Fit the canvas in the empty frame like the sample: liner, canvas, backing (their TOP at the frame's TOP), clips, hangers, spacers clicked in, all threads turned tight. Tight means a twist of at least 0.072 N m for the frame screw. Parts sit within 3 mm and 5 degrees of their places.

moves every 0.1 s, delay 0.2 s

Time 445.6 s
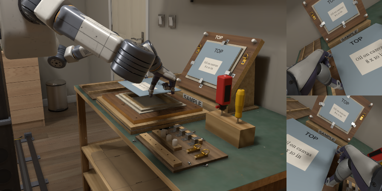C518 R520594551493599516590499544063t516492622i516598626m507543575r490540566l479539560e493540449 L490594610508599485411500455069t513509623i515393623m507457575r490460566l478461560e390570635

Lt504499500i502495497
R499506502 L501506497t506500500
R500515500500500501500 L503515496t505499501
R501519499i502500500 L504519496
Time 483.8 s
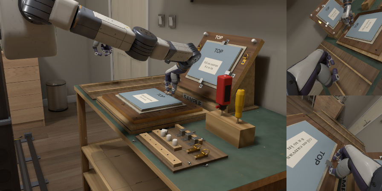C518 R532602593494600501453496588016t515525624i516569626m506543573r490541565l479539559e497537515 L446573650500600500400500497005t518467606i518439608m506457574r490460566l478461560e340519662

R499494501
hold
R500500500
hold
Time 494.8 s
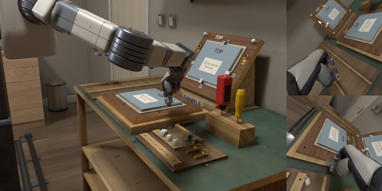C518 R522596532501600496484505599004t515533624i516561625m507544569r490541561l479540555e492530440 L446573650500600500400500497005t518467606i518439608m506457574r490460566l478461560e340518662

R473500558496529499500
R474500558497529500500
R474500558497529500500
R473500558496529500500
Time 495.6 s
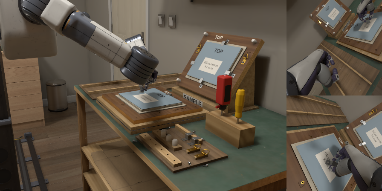C518 R499596580493599487561515578004t515533624i516561625m507544569r490541561l479540555e496550485 L446573650500600500400500497005t518467606i518439608m506457574r490460566l478461560e340519662

R479509544498520501500e479502558
R485514532499514501500e480504540
R491517520499508501500
R495516511500504500500
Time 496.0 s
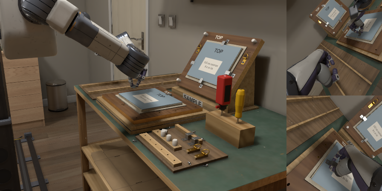C518 R488598602486598486584519551004t516533624i516561625m507544569r490541561l479540555e489552513 L446573650500600500400500497005t518467606i518439608m506457574r490460566l478461560e340519662

R496511506500502500500
R498506503t499504499
hold
hold
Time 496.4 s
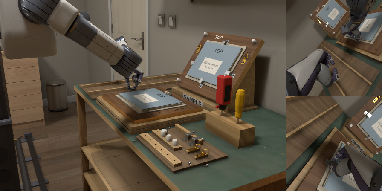C518 R485604608484598486588520544004t516533624i516561625m507544569r490541561l479540555e483554521 L446573650500600500400500497005t518467606i518439608m506457574r490460566l478461560e340518662

hold
hold
R500500500501502501500
R499501499501503502500
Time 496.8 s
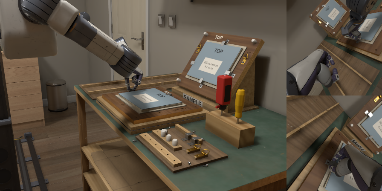C518 R485605609484598486588520544004t515533624i516561625m507544569r490541561l479540555e483554521 L446573650500600500400500497005t518467606i518439608m506457574r490460566l478461560e340518662

R499502499501503503500
R499502498501503503500
R501502498
R501502498
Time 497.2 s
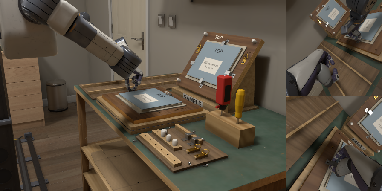C518 R485605608481597488588522541004t515533624i516561625m507544569r490541561l479540555e483555521 L446573650500600500400500497005t518467606i518439608m506457574r490460566l478461560e340518662

hold
hold
R501500500
R501501500
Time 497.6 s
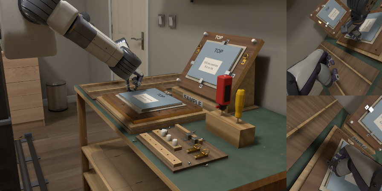C518 R485606608479597489589523540004t515533624i516561625m507544569r490541561l479540555e483555520 L446573650500600500400500497005t518467606i518439608m506457574r490460566l478461560e340518662

R502501500
R502501501
R501501501501500498500
R499500500503500496500
R499500499503500494500
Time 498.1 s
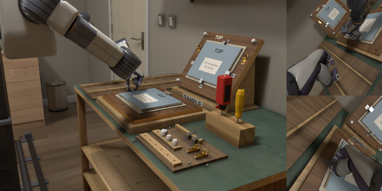C518 R485606608480597489589523540004t515533624i516561625m507544569r490541561l479540555e483555520 L446573650500600500400500497005t518467606i518439608m506457574r490460566l478461560e340518662

R499501499503500494500
R498501499502500494500
R498501499503500495500t501504499
R498501499503500495500
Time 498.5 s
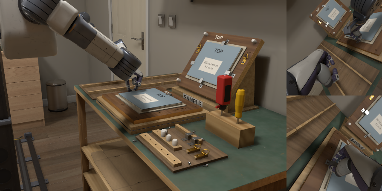C518 R485606608487599493590515541004t515533624i516561625m507544569r490541561l479540555e483556518 L446573650500600500400500497005t518467606i518439608m506457574r490460566l478461560e340518662

R498501499503500495500
R498500499502500494500
R498500500502500494500
hold
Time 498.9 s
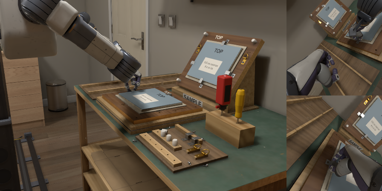C518 R485607608494600497591507541004t516533624i516561625m507544569r490541561l479540555e482558517 L446573650500600500400500497005t518467606i518439608m506457574r490460566l478461560e340518662

R499501501
hold
hold
hold
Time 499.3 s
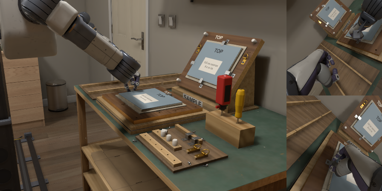C518 R484607608500600499591501541004t516533624i516561625m507544569r490541561l479540555e482558516 L446573650500600500400500497005t518467606i518439608m506457574r490460566l478461560e340518662

R500500501
hold
hold
hold
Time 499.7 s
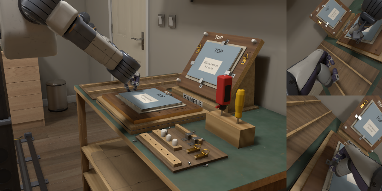C518 R484607608499600499591501541004t516533624i516561625m507544569r490541561l479540555e482558517 L446573650500600500400500497005t518467606i518439608m506457574r490460566l478461560e340518662

hold
Rt501502500i500498500
Rt500499500i500499500
Rt500498500i500502500
Rt500496500i500504500
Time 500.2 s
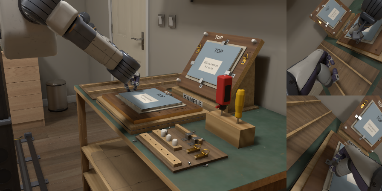C518 R484607608499600499591501541004t516533624i516561625m507544569r490541561l479540555e482558517 L446573650500600500400500497005t518467606i518439608m506457574r490460566l478461560e340518662

Rt500494500i500507500m500500501r500500501l500500501
Rm500500502r500500502l500499502
Rt499496500i499503500m500499503r500499503l500499503
Ri499501500m500499503r500499503
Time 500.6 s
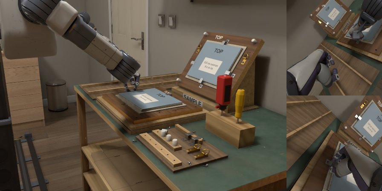C518 R484607608499600499591501541010t516529624i516565625m507544569r490541561l478540556e482558517 L446573650500600500400500497005t518467606i518439608m506457574r490460566l478461560e340518662

R500498500m500500502r500500502
R500493500m500500502r500500502l501500501e504495501
R500487500
R500485500m499501502
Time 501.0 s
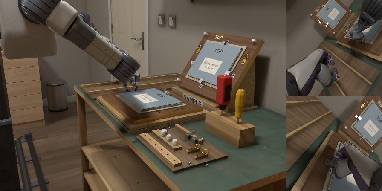C518 R484607608499600499591501541015t515525624i515568625m507543572r490540564l478539558e482558517 L446573650500600500400500497005t518467606i518439608m506457574r490460566l478461560e340518662

R499487500
R500489500
R500493500
hold
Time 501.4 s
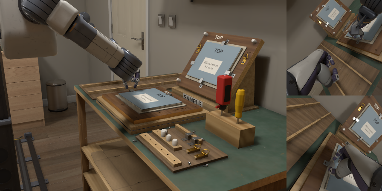C518 R484601608499600499591501541016t515525624i515569625m506544574r490540566l479539559e484556517 L446573650500600500400500497005t518467606i518439608m506457574r490460566l478461560e340518662

hold
hold
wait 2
R500509502501498499500
R500517503502496499500
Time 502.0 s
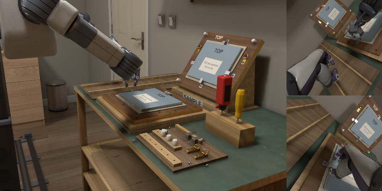C518 R484599608499600499591501541016t515525624i515569625m506544574r490540566l479539559e484555517 L446573650500600500400500497005t518467606i518439608m506457574r490460566l478461560e340518662

R500517502501496500500
R501512500
R500506500
hold
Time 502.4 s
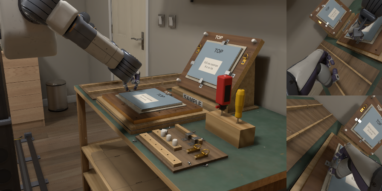C518 R484605609500600500589500545016t515525624i515569625m506544574r490540566l479539559e483557516 L446573650500600500400500497005t518467606i518439608m506457574r490460566l478461560e340518662

hold
R500500500t500504500i500495500
hold
Rt500504500i500495500
Rt500504500i500495500
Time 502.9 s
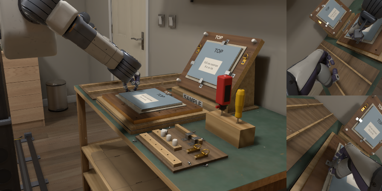C518 R484606609500600500589500545015t515526624i515568625m506544574r490540566l479539559e483558516 L446573650500600500400500497005t518467606i518439608m506457574r490460566l478461560e340518662

Rt500504500i500495500
Ri501494500
Rt500501499i500498499
Rt500503499i500496498m500500498r500500498l500500499
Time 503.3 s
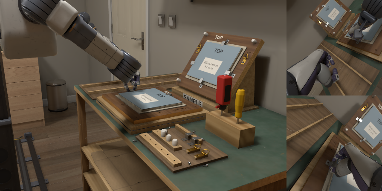C518 R484606609500600500589500545007t515530624i515562626m506544575r490540566l479539559e483558516 L446573650500600500400500497005t518467606i518439608m506457574r490460566l478461560e340518662

Rt500504499m500500497r500500497l500500498
Rt501506499i501496499l500500497
Rm500500497r500500497
Rm500500497r500501498l500501498
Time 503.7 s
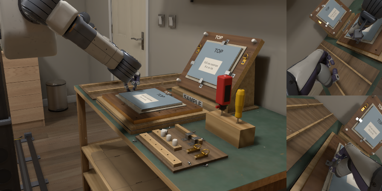C518 R484606609500600500589500545006t515530624i516560625m506544573r490540564l479539558e483558516 L446573650500600500400500497005t518467606i518439608m506457574r490460566l478461560e340518662

hold
hold
R500497500500500501500
R501495500499500502500
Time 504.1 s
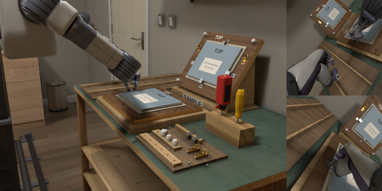C518 R484606609500600500589500545006t515531624i516561625m506544570r490541561l478540555e483558516 L446573650500600500400500497005t518467606i518439608m506457574r490460566l478461560e340518662

R502495500496500506500t500504499i500495499m500499499r500500499
R502497501494501510500
R502498501494501511500e502492509
R502499501494500510500
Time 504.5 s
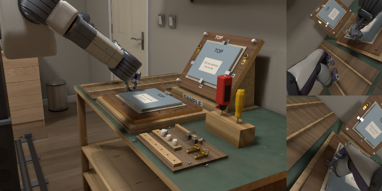C518 R485604609494600497589507545006t515531624i516560626m506544569r490541561l478540555e483557517 L446573650500600500400500497005t518467606i518439608m506457574r490460566l478461560e340518662

R502499500495500507500
R501500500497500505500
hold
R500500500499500501500
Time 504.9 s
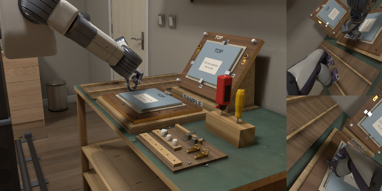C518 R485604609482598489588521543005t515531624i516560626m506544569r490541560l478540555e483554520 L446573650500600500400500497005t518467606i518439608m506457574r490460566l478461560e340518662

hold
hold
hold
R500501500500501499500
R500502500499501499500
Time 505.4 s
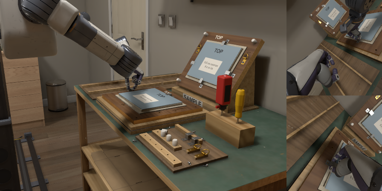C518 R485604609480597488587524543005t515531624i516560626m506544569r490541560l478540555e483554521 L446573650500600500400500497005t518467606i518439608m506457574r490460566l478461560e340518662

R499503500498501498500
R499503500497501498500
R500503499
hold
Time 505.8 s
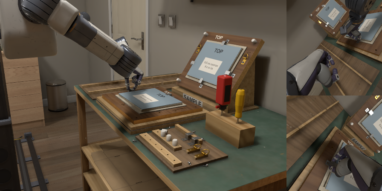C518 R485605608482597486588522541005t515531624i516560626m506544569r490541560l478540555e483554521 L446573650500600500400500497005t518467606i518439608m506457574r490460566l478461560e340518662

R501501498
hold
R501501500
R501501501
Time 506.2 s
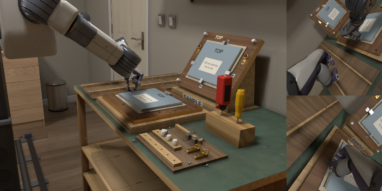C518 R485605608482597485589523541005t515531624i516560626m506544569r490541560l478540555e482554522 L446573650500600500400500497005t518467606i518439608m506457574r490460566l478461560e340518662

R502501501
R502501501
R501501500501500498500
R499501500502500496500
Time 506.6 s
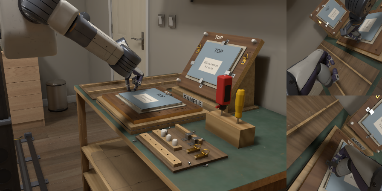C518 R486606608482597485588523541005t515531624i516560626m506544569r490541560l478540555e482554522 L446573650500600500400500497005t518467606i518439608m506457574r490460566l478461560e340518662

R499501499503500494500
R498500499503500494500
R498500499503500494500
R499500499503500494500
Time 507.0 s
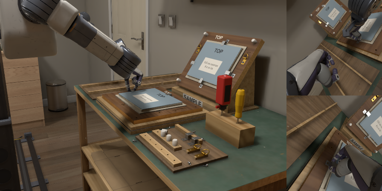C518 R485606608488599488590516541006t515531624i516560626m506544569r490541560l478540555e482554521 L446573650500600500400500497005t518467606i518439608m506457574r490460566l478461560e340518662

R499501499503500494500
R498501499503500495500
R498501499502500495500
R499500499502500495500
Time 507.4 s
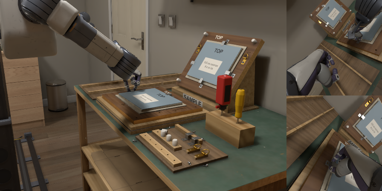C518 R485606608497600492591506542006t515531624i516560626m506544569r490541560l478540555e482556519 L446573650500600500400500497005t518467606i518439608m506457574r490460566l478461560e340518662

R499501501
R499501501501500499500
hold
hold
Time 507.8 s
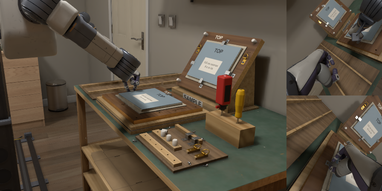C518 R485606608502600495591501542006t515531624i516560626m506544569r490541560l478540555e482557519 L446573650500600500400500497005t518467606i518439608m506457574r490460566l478461560e340518662

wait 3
Rt501502500i500498500
Rt500499500i500499500
Rt500498500i500502500
Rt500496500i500504500
Rt500493500i499509500m500500502r500500501l500500501
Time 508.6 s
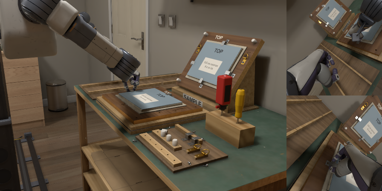C518 R484606608502600495591500542007t515529624i515560626m506543569r490541560l478540555e482557519 L446573650500600500400500497005t518467606i518439608m506457574r490460566l478461560e340518662

Rt500496500r500500502l500500502
Rt500499500m500499503
Rm500500502r500500502l500500502
Rm500500502r500500502
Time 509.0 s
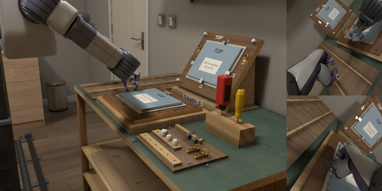C518 R484606608502600495591500542017t515524624i515568626m506543570r490541562l478540556e482557519 L446573650500600500400500497005t518467606i518439608m506457574r490460566l478461560e340518662

Rm500500502r500500502
R500497501m500500502r500500502l500500501
R500492500
R500488500m500501501r500499501e505494502
R500486500i500499499l501499501
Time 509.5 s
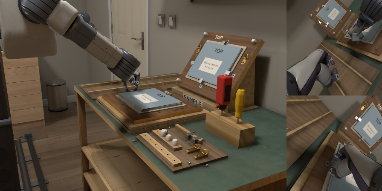C518 R484606608502600495591500542016t515525624i515570626m506543574r490541565l478540558e482557519 L446573650500600500400500497005t518467606i518439608m506457574r490460566l478461560e340518662

R500486500r500500501
R500489500
R500494500
hold
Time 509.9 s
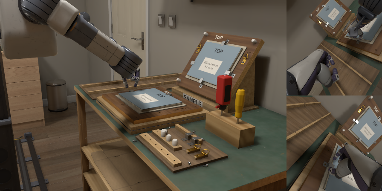C518 R484600608502600495591500542016t515525624i515569625m506544574r490540566l479539559e484554519 L446573650500600500400500497005t518467606i518439608m506457574r490460566l478461560e340518662

R500499500
hold
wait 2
R505497490500502499500t500503500i500499500
R511493478500506500500t500505499i500497500m500500498r500500497l500500498
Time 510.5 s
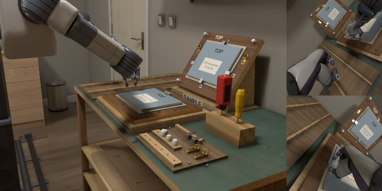C518 R484599608502600495591500542016t515525624i515569625m506544574r490540566l479539560e484554519 L446573650500600500400500497005t518467606i518439608m506457574r490460566l478461560e340518662

R519495462500514500500t500502500i500499500m500500499r500500499l500499500
R524498451501520500500t500504499i500497499m500500498r500500498l500500499e510505466
R527500444501523500500t500501500i500499500m500500501r500500501l500500501e510505462
R528500443501525500500t500503500i500497500m500500499r500500499l500501499e507505461
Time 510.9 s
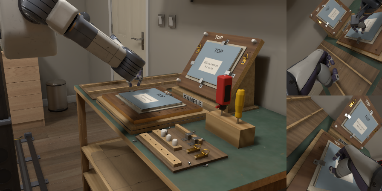C518 R490597597502600495596500529012t515528624i515567625m506544573r490540565l479539559e486555513 L446573650500600500400500497005t518467606i518439608m506457574r490460566l478461560e340518662

R527501442500525500500m500500498r500501498l500501498e504506461
R527500443500525500500t500497500i500501500m500500502r500500501l500500501e503504461 L500500500
R527500443500524500500m500500502e502503461
R528500443500524500500e500501461
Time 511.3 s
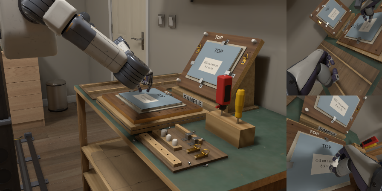C518 R502597573500600497600499494008t515531624i515565625m506543571r490541563l478540557e490557496 L446573650500600500400500497005t518467606i518439608m506457574r490460566l478461560e340518662

R528501442500524500500m500500501e499500461
R528501443501524500500e499496461
R528500444501523500500e503489462
R527500443500523500500e504484463
